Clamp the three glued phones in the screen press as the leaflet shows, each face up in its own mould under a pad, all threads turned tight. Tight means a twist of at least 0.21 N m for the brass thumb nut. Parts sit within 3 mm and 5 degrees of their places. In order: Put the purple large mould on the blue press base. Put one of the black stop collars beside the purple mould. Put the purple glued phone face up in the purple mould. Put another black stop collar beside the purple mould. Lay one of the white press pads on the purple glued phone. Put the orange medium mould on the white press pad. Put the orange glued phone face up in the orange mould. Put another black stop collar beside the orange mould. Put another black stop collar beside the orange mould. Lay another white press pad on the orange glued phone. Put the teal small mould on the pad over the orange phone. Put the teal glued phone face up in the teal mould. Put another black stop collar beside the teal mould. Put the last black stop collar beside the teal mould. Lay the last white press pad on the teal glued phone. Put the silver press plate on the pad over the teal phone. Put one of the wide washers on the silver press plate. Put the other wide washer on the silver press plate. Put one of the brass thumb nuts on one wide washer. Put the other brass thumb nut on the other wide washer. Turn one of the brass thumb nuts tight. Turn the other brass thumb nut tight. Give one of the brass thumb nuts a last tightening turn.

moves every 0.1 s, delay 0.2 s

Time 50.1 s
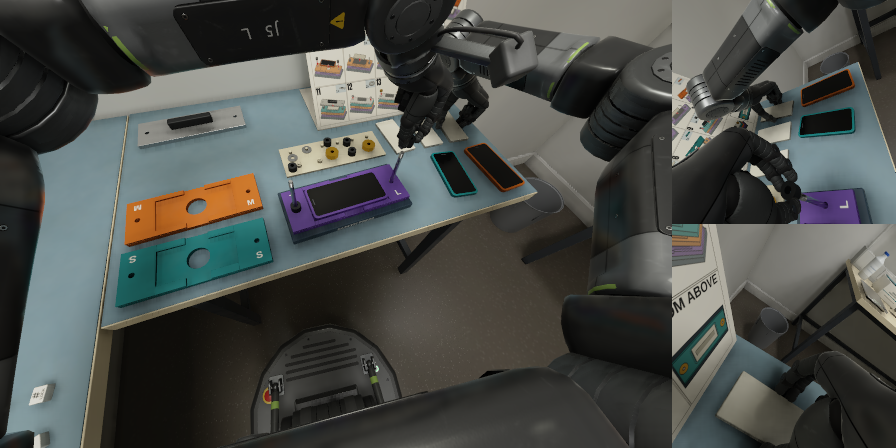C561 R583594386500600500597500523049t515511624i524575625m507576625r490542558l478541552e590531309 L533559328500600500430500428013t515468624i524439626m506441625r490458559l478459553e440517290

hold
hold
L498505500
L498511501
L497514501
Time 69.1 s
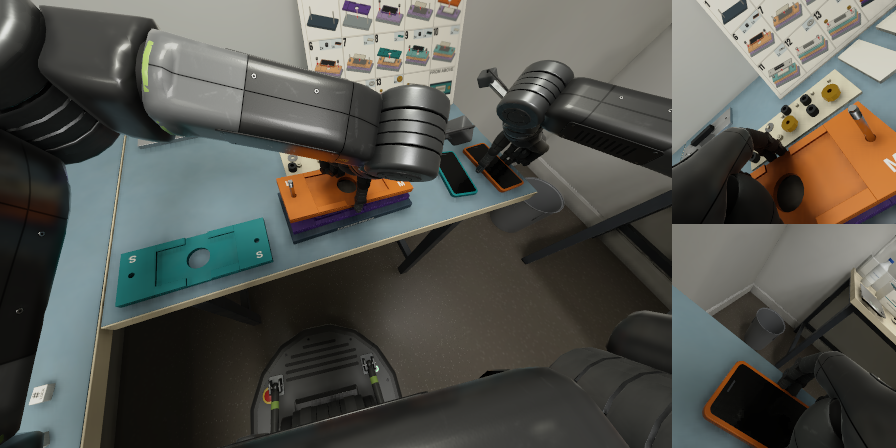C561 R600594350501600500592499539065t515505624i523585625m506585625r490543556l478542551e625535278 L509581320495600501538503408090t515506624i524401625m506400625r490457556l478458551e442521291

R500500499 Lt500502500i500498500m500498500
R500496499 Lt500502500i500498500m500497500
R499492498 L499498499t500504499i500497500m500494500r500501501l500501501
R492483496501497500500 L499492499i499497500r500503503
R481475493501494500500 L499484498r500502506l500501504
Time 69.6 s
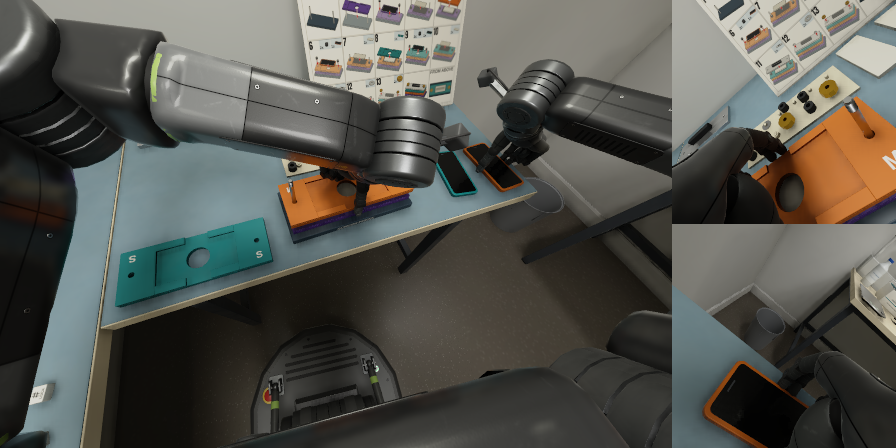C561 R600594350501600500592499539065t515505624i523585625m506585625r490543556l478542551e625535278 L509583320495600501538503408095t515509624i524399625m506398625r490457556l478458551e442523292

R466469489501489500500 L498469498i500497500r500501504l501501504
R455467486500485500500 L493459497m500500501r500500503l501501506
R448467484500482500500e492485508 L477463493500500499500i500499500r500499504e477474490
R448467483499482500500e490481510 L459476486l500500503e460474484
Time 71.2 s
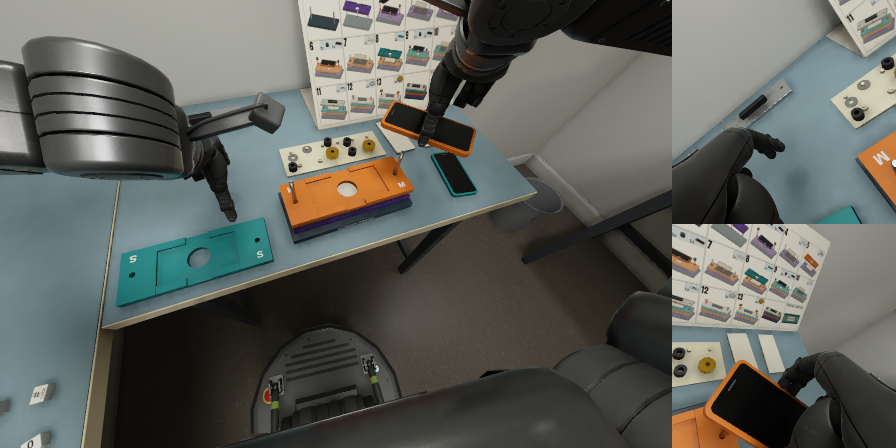C561 R538552330501600500540499592065t515505624i523585625m506585625r490543556l478542551e605509291 L455573310499600500538500407096t515512623i524394624m506393626r490460566l478461559e389520265

R454484484500480500500e473486509 L491507509500500500500
R459496486500479500500e478493509 L497502504
R468513489500479500500
R476528492500479501500
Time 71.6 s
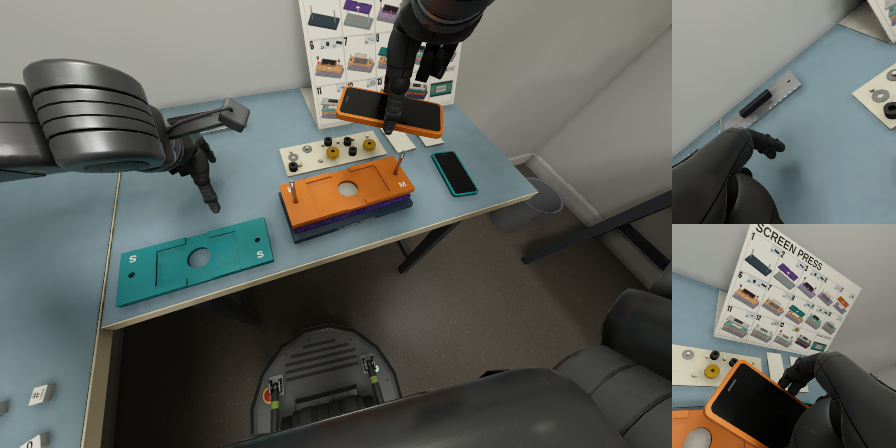C561 R519543324501600501516499599065t515505624i523585625m506585625r490543556l478542551e594502295 L446579317500600500538500407096t515512623i524394624m506393626r490460566l478461559e383527261

R486543494499479501500
R493552497499480501500
R498558498500482500500e513533511
R500557499500483500500e514532508
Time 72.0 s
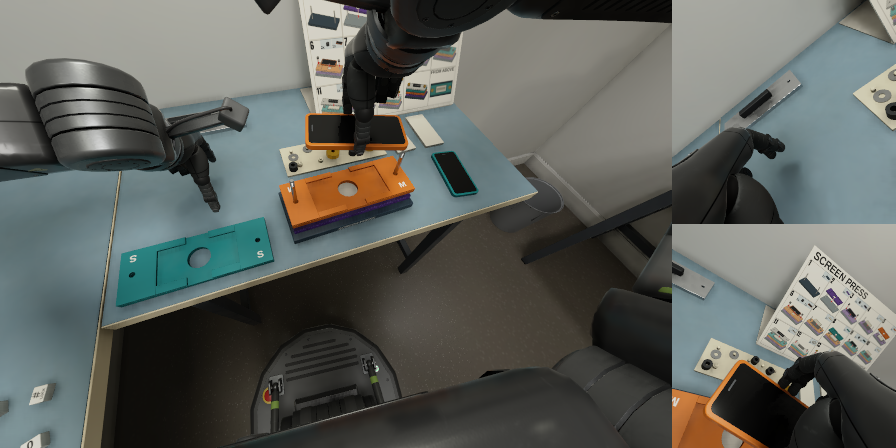C561 R509552321500600500489500599065t515505624i523585625m506585625r490543556l478542551e591506299 L446579317500600500538500407096t515512623i524394624m506393626r490460566l478461559e383527261

R501545498500487501500e510527505
R501532498500490501500e507521503
R500514499 L500498499
R500505499
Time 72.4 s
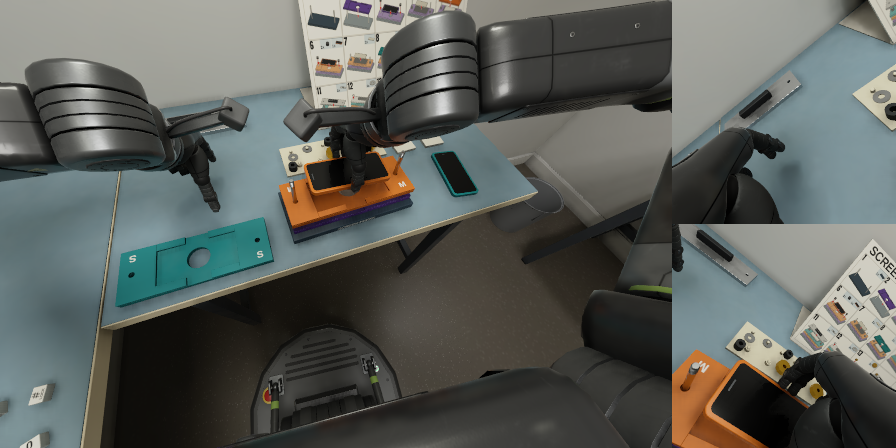C561 R508573320500600499467501595065t515505624i523585625m506585625r490543556l478542551e595517302 L446579317500600500538500407096t515512623i524394624m506393626r490460566l478461559e383526261

hold
hold
hold
hold
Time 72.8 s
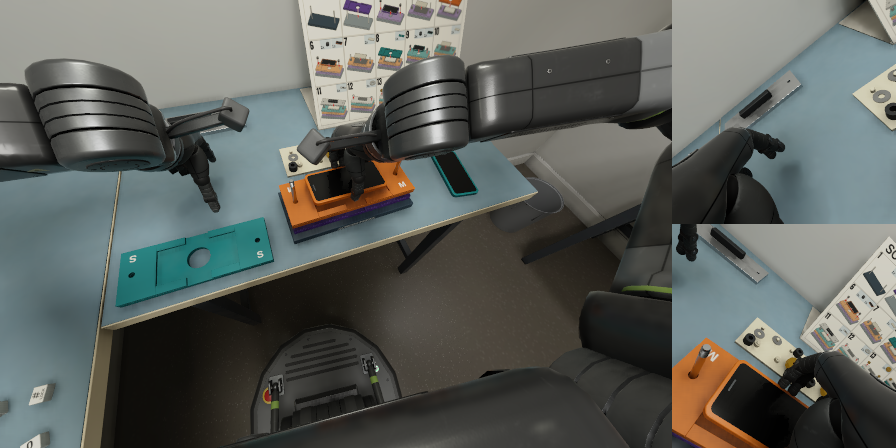C561 R508577320500600500463500593065t515505624i523585625m506585625r490543556l478542551e597520303 L446579317500600500538500407096t515512623i524394624m506393626r490460566l478461559e383526261

R501498499t500522498m500490498 L501499499
L502499499
R501499499
R501499499
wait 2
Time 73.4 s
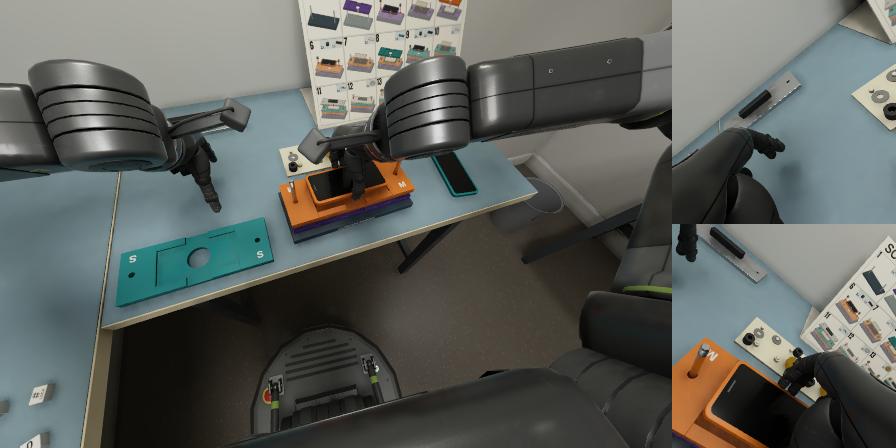C561 R508577320500600500464500593065t514505624i524585625m507585625r490543556l478542551e597520303 L446579317500600500538500407096t515512623i524394624m506393626r490460566l478461559e383526261

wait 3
Rt502522499i499489500
R501501498500500499500
R502504497501501498500
R502505497
R501504498
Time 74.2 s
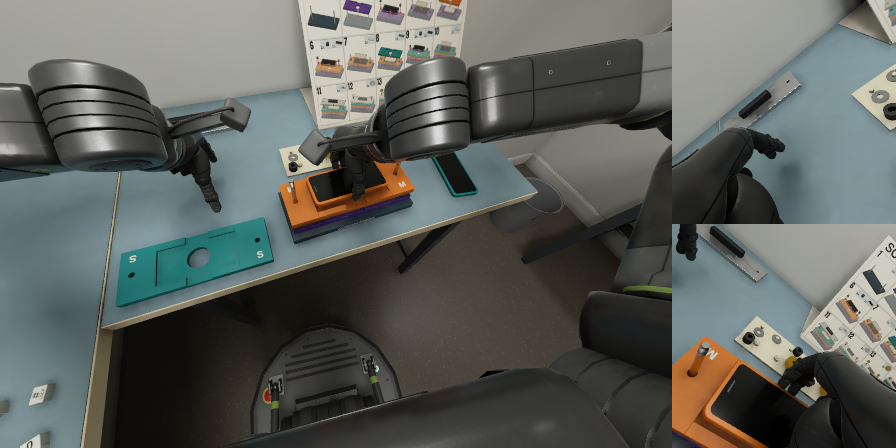C561 R509578320500600500464500593065t514505624i523585626m507585625r490543556l478542551e597520303 L446579317500600500538500407096t515512623i524394624m506393626r490460566l478461559e383526261

R500503499500500499500
R500502499
hold
hold
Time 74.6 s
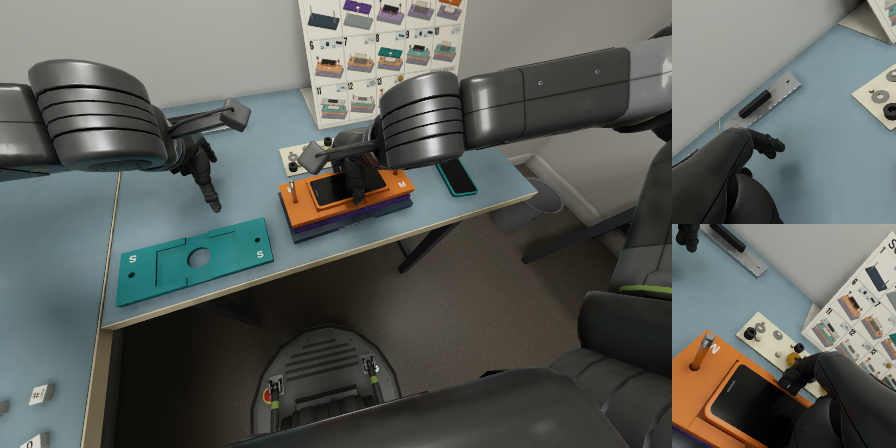C561 R509580320502600501464500593065t514505624i523585626m507585625r490543556l478542551e596521303 L446579317500600500538500407096t515512623i524394624m506393626r490460566l478461559e383526261

hold
hold
hold
R500499499
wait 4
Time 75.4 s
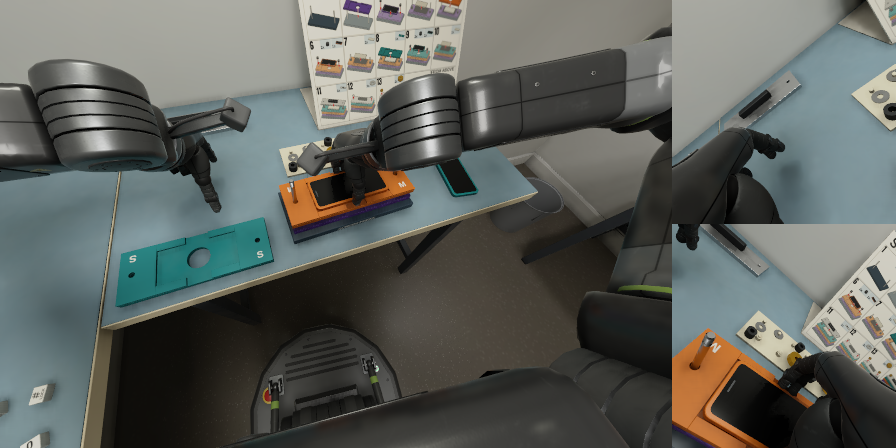C561 R509580320502600500464500593065t514505624i523585626m507585625r490543556l478542551e596521303 L446579317500600500538500407096t515512623i524394624m506393626r490460566l478461559e383526261

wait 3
R501496499500500501500
R501494499500499502500t503522498
R501495499
R501499500500500502500
R500502500
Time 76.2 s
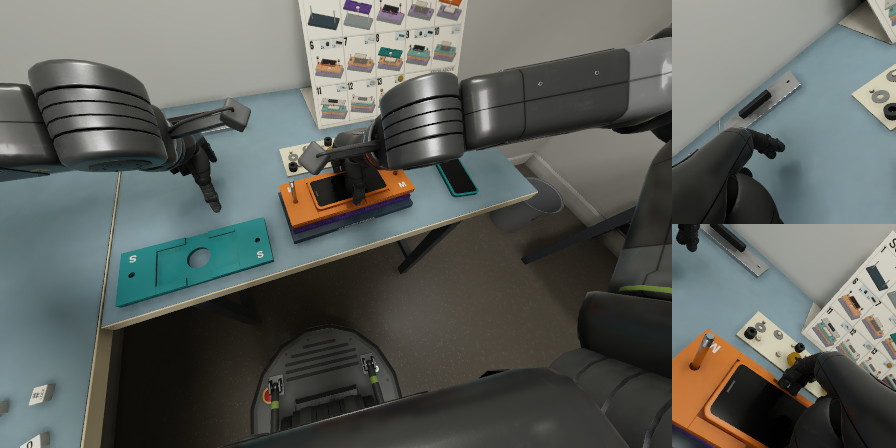C561 R509580320501600500464500593065t514505624i523585626m507585625r490543556l478542551e597521303 L446579317500600500538500407096t515512623i524394624m506393626r490460566l478461559e383526261

R500502499
hold
hold
R500499499
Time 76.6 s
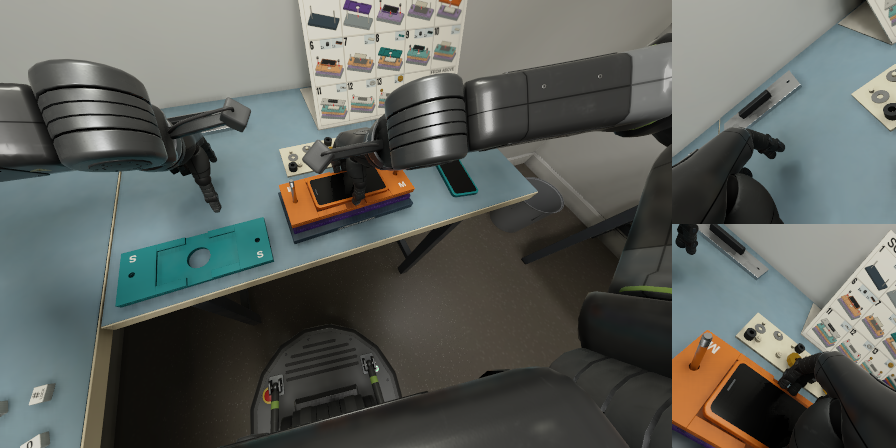C561 R509580320499600500464500593065t516506624i523585626m507585625r490543556l478542551e597522303 L446579317500600500538500407096t515512623i524394624m506393626r490460566l478461559e383526261

Rt500522498
hold
hold
hold
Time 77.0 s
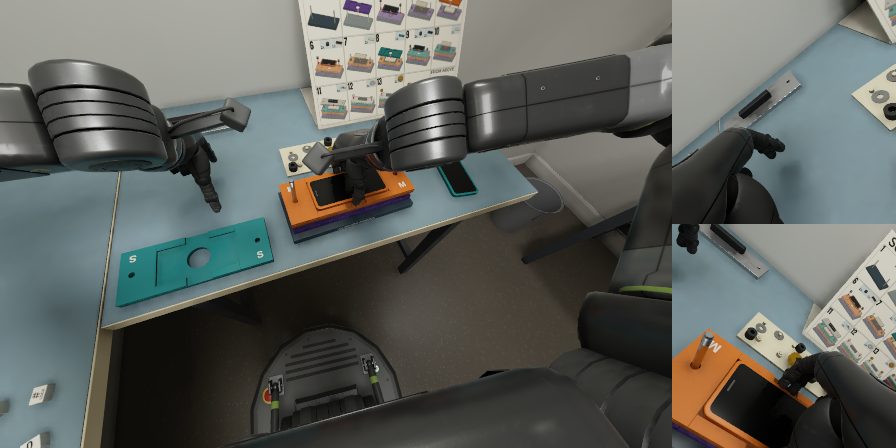C561 R509581320499600500464500593065t515506624i523585626m507585625r490543556l478542551e597522303 L446579317500600500538500407096t515512623i524394624m506393626r490460566l478461559e383526261

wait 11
R500498499t501516499i500491499m499492499
R500497499t500505500i500497500m500497500
Rt500499500i500501500m500501500
Rt500499500i500502500m500502500
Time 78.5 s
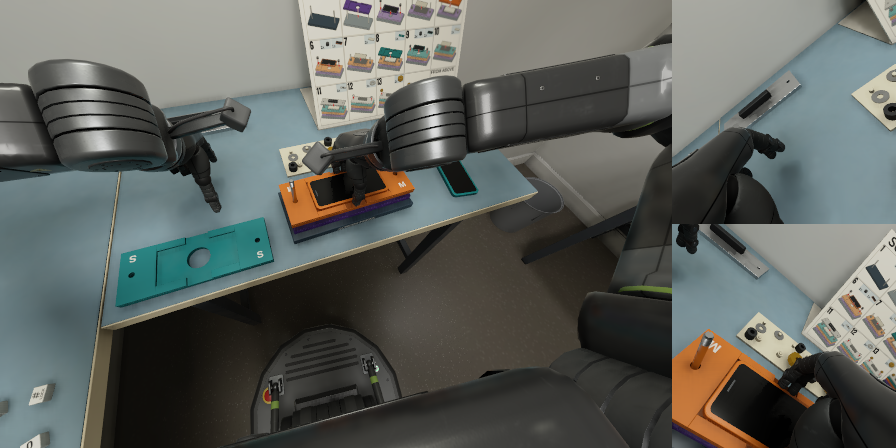C561 R509581320499600500464500593065t515505624i524585626m506585625r490543556l478542551e597522303 L446579317500600500538500407096t515512623i524394624m506393626r490460566l478461559e383526261

R501498499t500499500i500502500m500502500
R501497499t500498500i500503500m500502500
R501492499t500495500i500506500m500506500r500499501l500499501
R500485499500498500500t500496500m500506500r500499502l500500503
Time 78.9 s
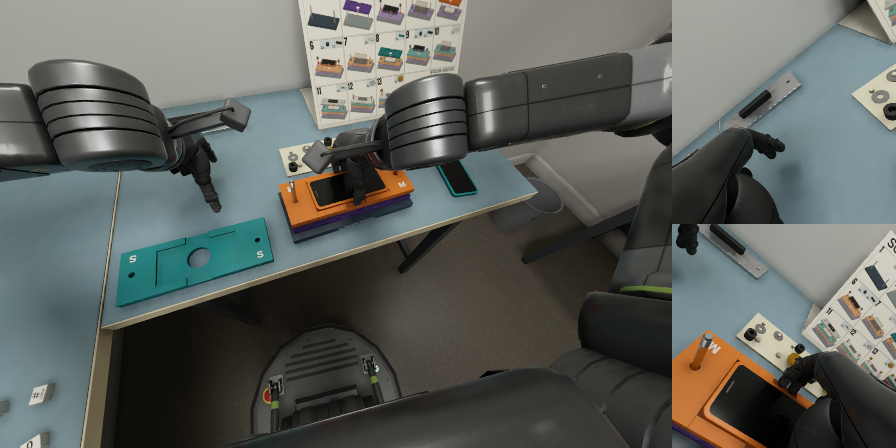C561 R509580320499600500464499593069t515503624i524587626m506587625r490543556l478542551e597522303 L446579317500600500538500407096t515512623i524394624m506393626r490460566l478461559e383526261

R500475499500493500500i500504500m500505500r500498506l500499504
R500469501500487499500t500505500i500498500m500496500r500498509l501498508
R501470507500483499500t501511500i500491500m500489500
R503477516500480500500t500513500i500489500m500488500e516502489
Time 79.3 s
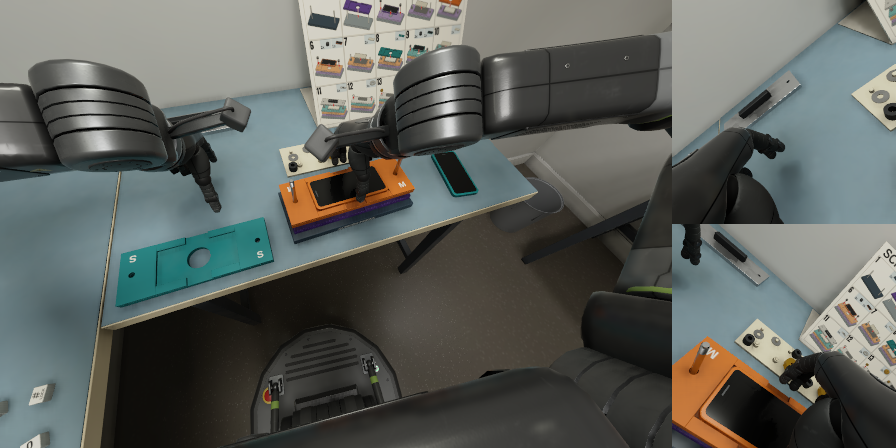C561 R509574320499600500459500591079t514499624i524593626m507593625r490541560l478541554e599520301 L446579317500600500538500407096t515512623i524394624m506393626r490460566l478461559e383526261

R505490527500480500500t500513500i500489500m500488500e515510493
R506499536500480500500t500512500i500489500m500488500e511515497
R506506541500480500500t500510500i500488500m500488500e507517501
R506508542500479500500t500509500i500487500m500489500e501515504
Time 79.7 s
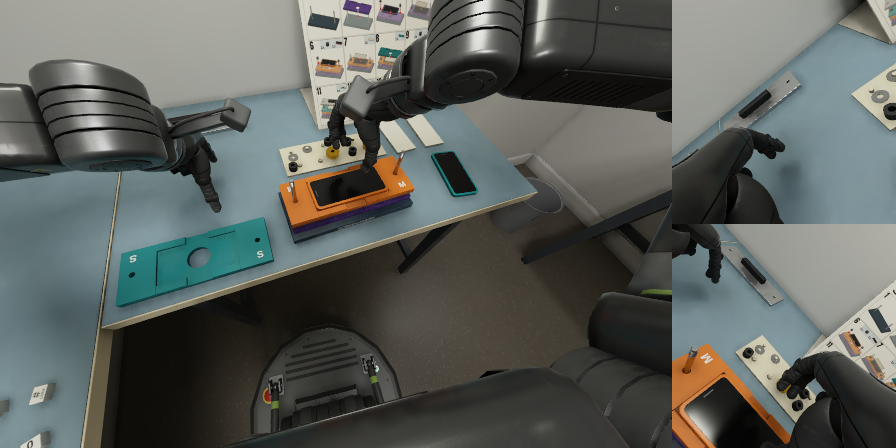C561 R510567327500600500438500578051t515514624i524581626m507579625r490540566l478539560e604521298 L446579318500600500538500407096t515512623i524394624m506393626r490460566l478461559e383527262

R506508541501479500500t500509500i500494500m500495500
R506509539501480500500t500499500
R505513535501480500500t501506499i499495499m500495499r500500499l500500499
R504517530501480500500t500502500i500498500m500499500r500500501
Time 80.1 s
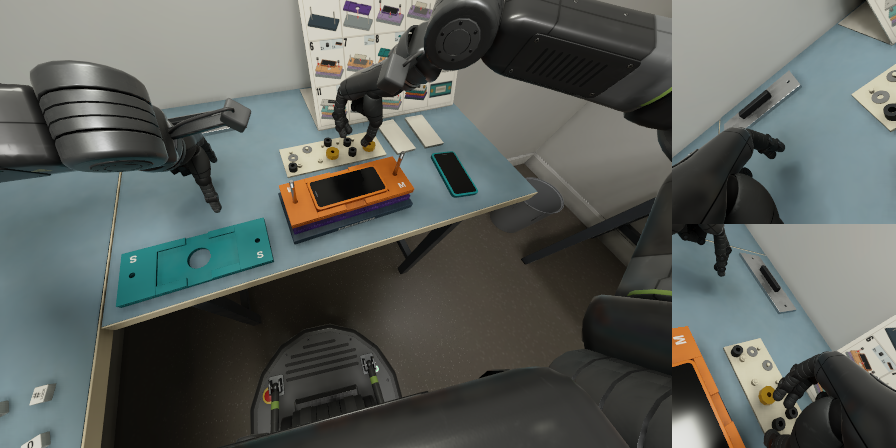C561 R512570343500600499420500559028t515525624i524568626m506567625r490540566l478539560e605526299 L446579318500600500538500407096t515512623i524394624m506393626r490460566l478461559e383527261

R503523522501480500500t500506499i500496499m500497499r500500499
R503526515501481500500t500499500i500501500m500502500r500500501l501500500
R502524508500484500500t500500501i500501500
R501518503501489500500t500499501
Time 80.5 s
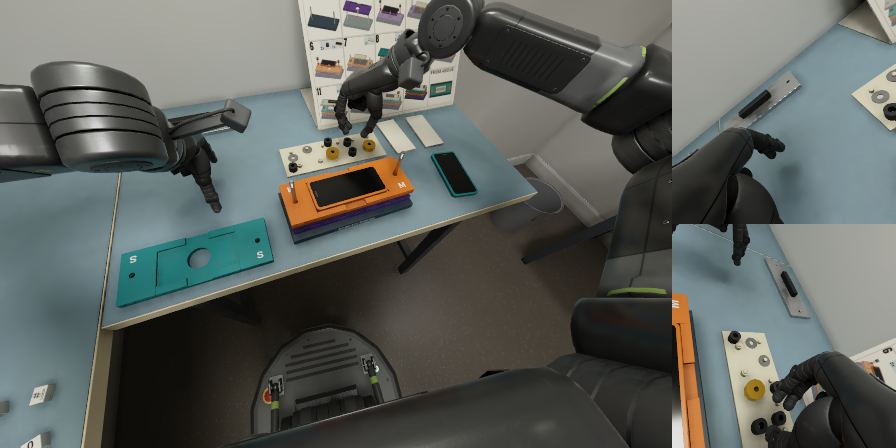C561 R514577354500600500407500537022t515528624i524565625m506565625r490540566l478539559e602533303 L446579317500600500538500407096t515512623i524394624m506393626r490460566l478461559e383527261

R500509500501494500500
hold
hold
hold
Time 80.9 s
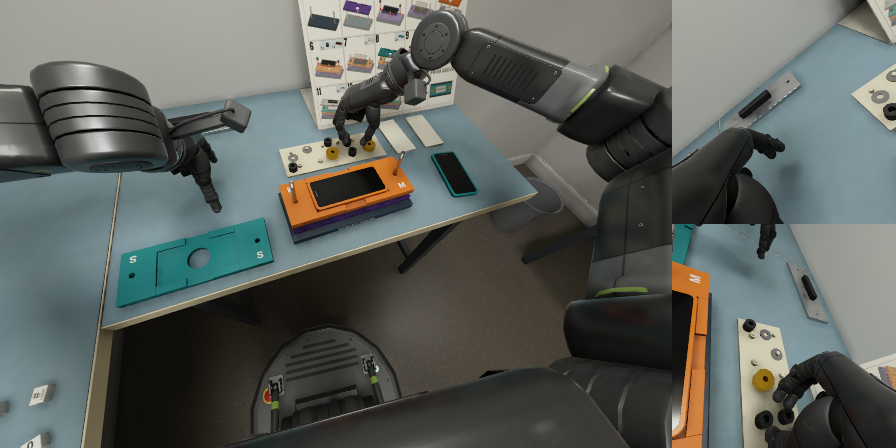C561 R514584355500600500403500525024t515527625i523566625m507567625r490540566l479539559e600539305 L446579317500600500538500407096t515512623i524394624m506393626r490460566l478461559e383527261

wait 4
R499506499
R499513499
R499518499e498505502
R500517499t500504500i500498500m500498500
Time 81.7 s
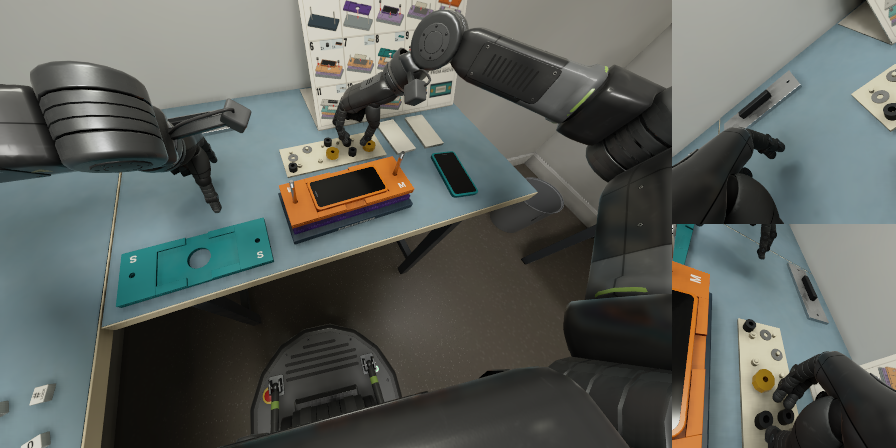C561 R514584355500600500403500525024t515527625i523566625m507567625r490540566l479539559e600539305 L446579317500600500538500407096t515512623i524394624m506393626r490460566l478461559e383527261

R500512499t500506500i500495500m500496500
R500507499t500506500m500496500
R500503499t500505500i500495500m500496500
Rm500496500
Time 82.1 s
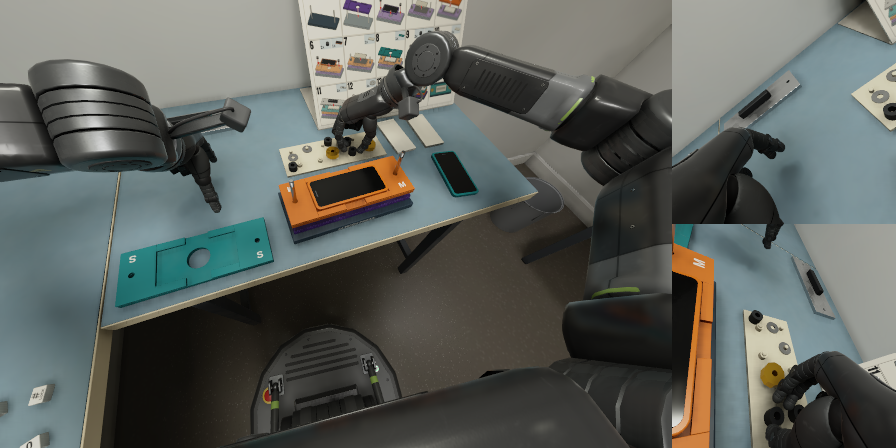C561 R514591355500600500403500525020t515530625i524564625m507565625r490540566l479539559e600541305 L446579317500600500538500407096t515512623i524394624m506393626r490460566l478461559e383526261

Rt500502499i500499500m499500500
Rt501506498i500498499m500499499r500500498l500500499
Rt501509497i499497498m500498498r500500497l500500497
Ri499496499m500497499
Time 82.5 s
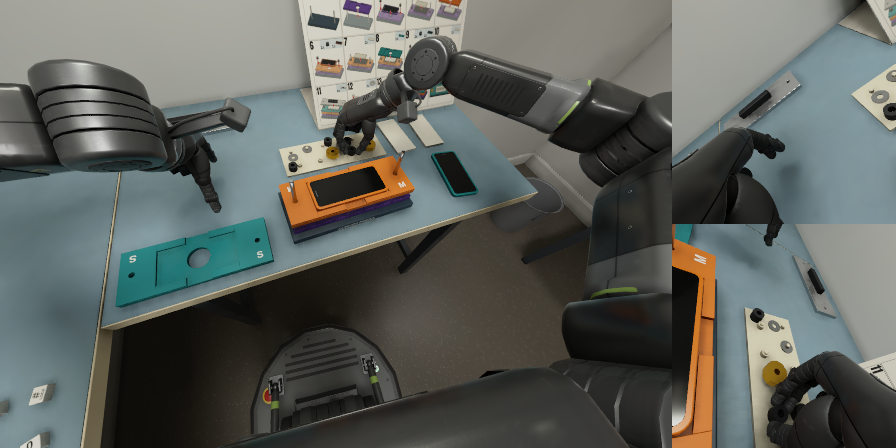C561 R513592355500600500403500525014t515532625i524561626m506562625r490540566l479539559e600541305 L446579317500600500538500407096t515512623i524394624m506393626r490460566l478461559e383526261

Rr500500497
Rt500507498r500500497l501500498
Rl501501498
Rr500500497l500501498
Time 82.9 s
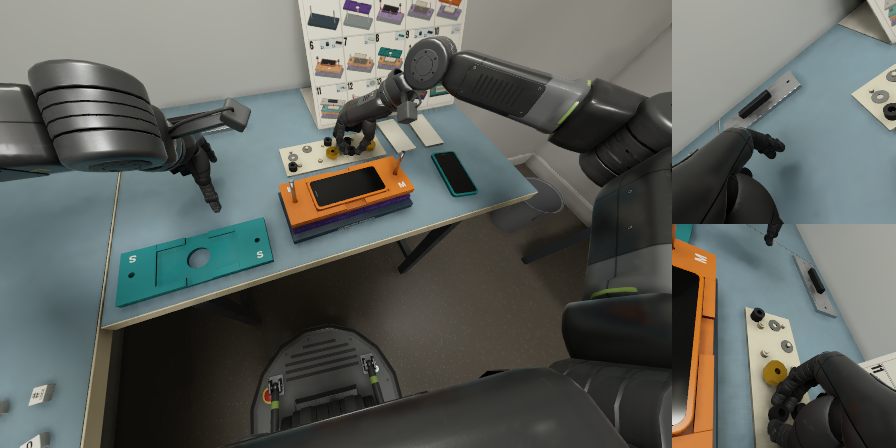C561 R514592355500600500403500525013t515534624i524561625m506562625r490540563l479540557e600541305 L446579317500600500538500407096t515512623i524394624m506393626r490460566l478461559e383526261

hold
Rr500501498l500500498
hold
hold
Rr500501499l500501499
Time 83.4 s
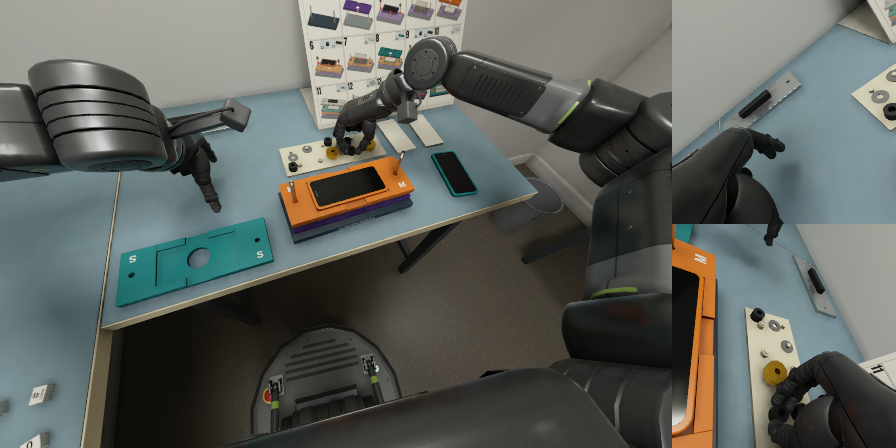C561 R514592355500600500403500525013t515534624i523561626m506562625r490541559l479540553e600541305 L446579317500600500538500407096t515512623i524394624m506393626r490460566l478461559e383526261

R500497499
R500494499
R500488499m500496499r499501499
R500479499500501500500
R501469498500505500500 L500496499500499500500t500490501i500508501m500505499
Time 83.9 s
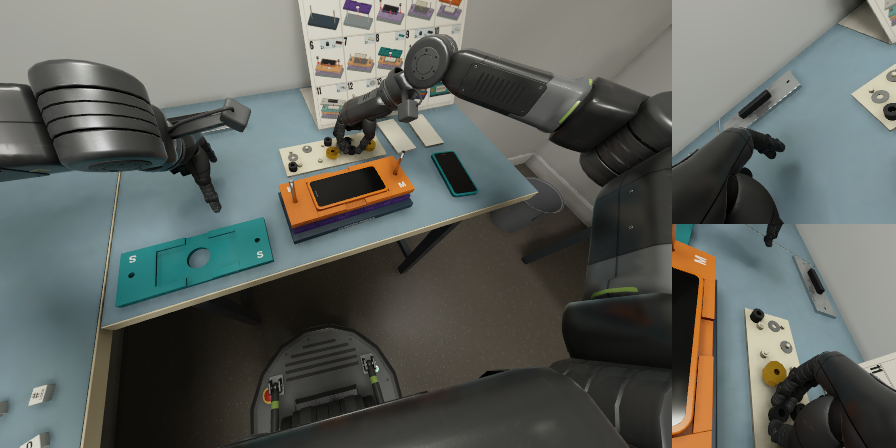C561 R514591355500600500403500525013t515534624i524561626m506563625r490541558l478541552e600541305 L446579317500600500538500407096t515512623i524394624m506393626r490460566l478461559e383526261

R503458495500511500500e504478495 L502490500500496500500t500484501i500513501m500511499
R508455487500516500500e513476488 L509486505500491500500t500484501i500514501m500512500
R518459475500518500500e522477480 L522488514500485500500t500486500i500512500m500513500
R526468466500518500500e530484473 L534495522500481500500t500486500i500512500m500513500
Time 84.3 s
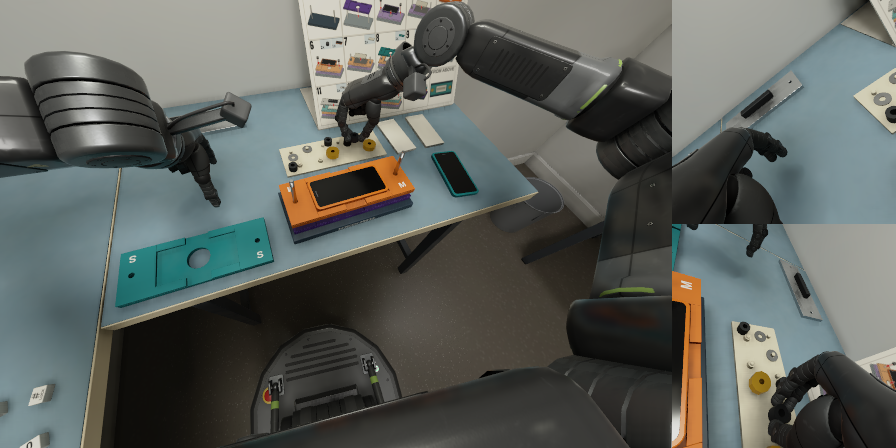C561 R514579354500600500406500533013t515534624i523561626m506562625r490542557l478541552e601537304 L447577317500600500540500409082t515500624i523405625m506401625r490460566l478461559e384526261

R531473461500518500500e535488467 L543501529500478500500t500486500i500511500m500512500
R532475459500518500500 L546505530500478501500t500487500i500511500m500512500e564494544
R530475459500517500500 L547506531501478501500t500490500i500512500m500512500e568490537
R526477463499515500500t502506498m500496498 L545506530501478500500t500493500i500511500m500512500e567494530
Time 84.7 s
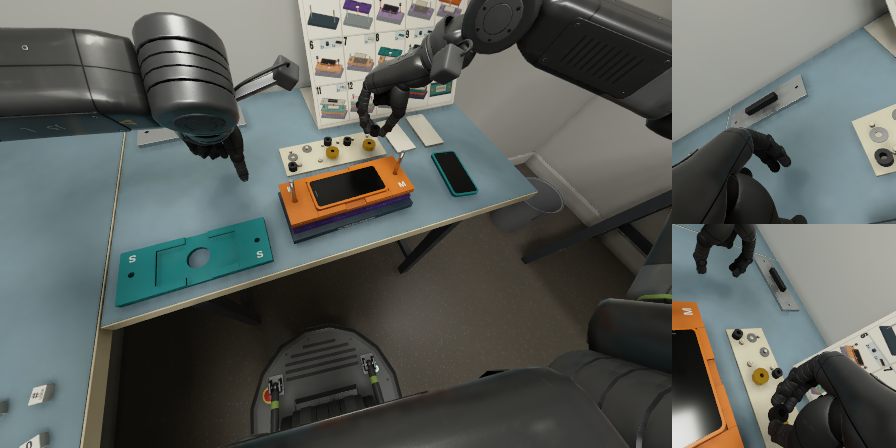C561 R524567342500600501416500554013t515534624i523561626m506562625r490542557l478541552e611529294 L459576326501600499562499421051t515484624i523419626m506417625r490460566l478461559e398522275

R519483472499512500500 L541509528501478500500t500499500i500506500m500505500
R511489483499507499500 L532513522501481500500t500498500i500503500m500505500
R504495491 L520517514501485500500t501499500i500502500m500501500
R501498497500501499500 L508514506501491500500t501492498i500506499m500504499r500500498l501500499e520506506
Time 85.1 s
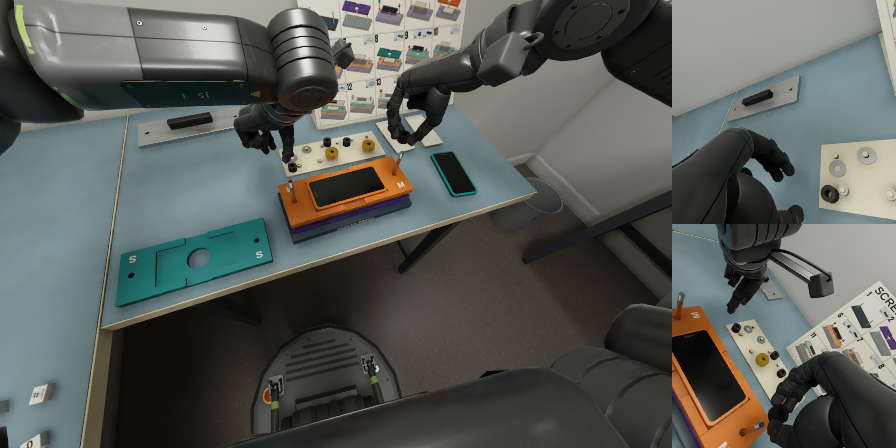C561 R533560330499600501427499569013t516533624i523561626m506562625r490542557l478541552e620528283 L475579338500600500581500442032t515476624i523431626m506428625r490460566l478461559e422521288

R499498498500500500500 L501507501t500501500i500501500m500500501r499500500l501500500e508499501
Lt500495499i500502499m500503499r500500499
L500498498500500499500t500503501i500497500m500500501r500500501l500500501
hold
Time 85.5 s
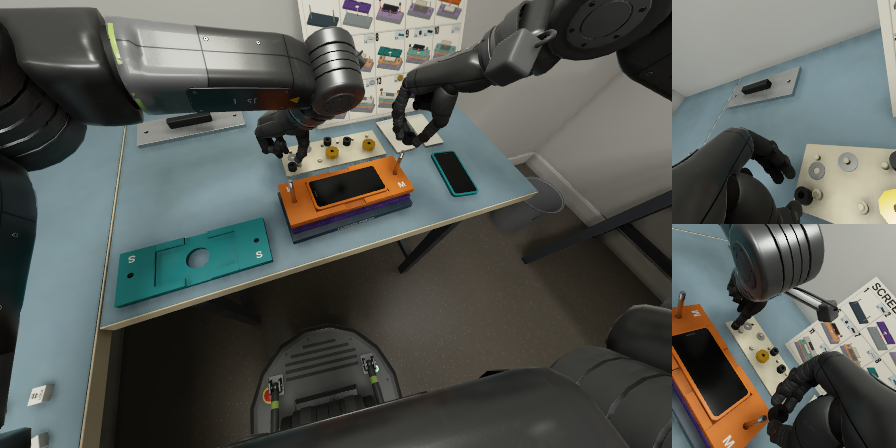C561 R534559329500600500428500570013t516533624i523561626m506562625r490542557l478541552e621528281 L479584340500600500587500451025t515473624i523434625m506431625r490460565l479461559e433523290

R499500500
hold
Rt500507499m500497499
L498498499
